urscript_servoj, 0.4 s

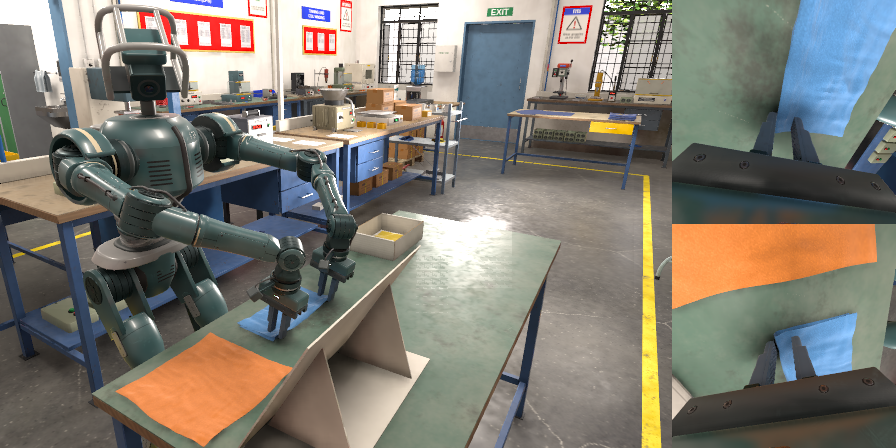R joints 83 13 -108 59 -77 78 -45, 516 -86 24, -21 0 -98, -98 1 21, 22. L joints 81 19 -104 62 99 -80 -48, 517 125 24, -21 0 -98, -98 1 21, 22. Torso joints 402. Base. Camera 1119 -814 621, -49 80 -33, 85 52 1
servoj([1.4451, 0.2200, -1.8934, 1.0345, -1.3395, 1.3541, -0.7865]) # right
rq_move(203) # right
servoj([1.4066, 0.3251, -1.8086, 1.0830, 1.7199, -1.3999, -0.8437]) # left
rq_move(204) # left
set_torso([0.402])
set_base([0.000, 0.000, 0.0000])

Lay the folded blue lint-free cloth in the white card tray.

servoj([1.4792, 0.2219, -1.8778, 1.0288, -1.3322, 1.3798, -0.8040]) # right
rq_move(187) # right
servoj([1.4384, 0.3261, -1.7877, 1.0776, 1.7215, -1.4265, -0.8591]) # left
rq_move(186) # left
